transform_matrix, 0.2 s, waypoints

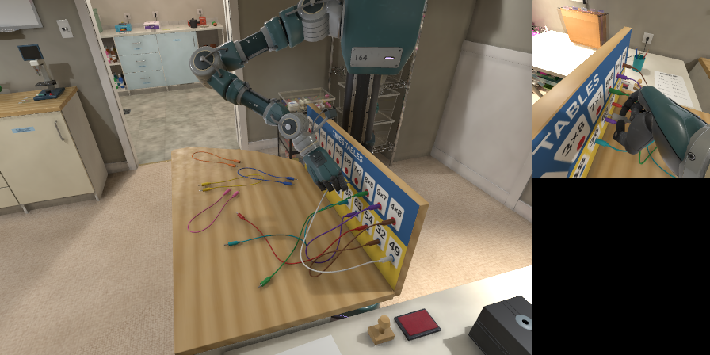R 324 -37 174, -24 43 -87, 87 49 0, 1, tips 17 35 106, 19 56 108, 7 45 64, -10 42 56, -22 42 51. Base. Camera 1073 -39 689, -80 -23 -55, -26 97 -4
matrix: -0.424 0.872 -0.245 0.324 0.760 0.489 0.428 -0.037 0.493 -0.005 -0.870 0.174; gripper: 0.001; thumb: 0.017 0.035 0.106; index: 0.019 0.056 0.108; middle: 0.007 0.045 0.064; ring: -0.010 0.042 0.056; little: -0.022 0.042 0.051
base: 0.000 0.000 0.000

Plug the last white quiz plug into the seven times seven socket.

matrix: -0.416 0.876 -0.242 0.320 0.763 0.481 0.431 -0.027 0.494 -0.005 -0.869 0.174; gripper: 0.000; thumb: 0.018 0.039 0.104; index: 0.020 0.052 0.105; ring: -0.011 0.043 0.056
